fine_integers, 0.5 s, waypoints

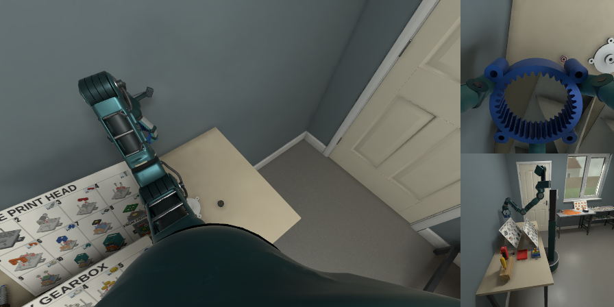R 579 175 273, 1 2 -100, -100 -9 -1, 82, tips 0 -52 152, 43 25 152, -40 23 152. Base. Camera 100 -17 785, 55 -13 -82, -23 -97 0
57851,17524,27285,-23072,21015,147,8218,0,-5193,15229,4309,2488,15244,-4024,2324,15221,0,0,0

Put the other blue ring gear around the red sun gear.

52579,26944,32237,-25093,18602,216,6770,0,-4011,15062,2907,1487,15036,-2636,1588,14945,-2,0,2
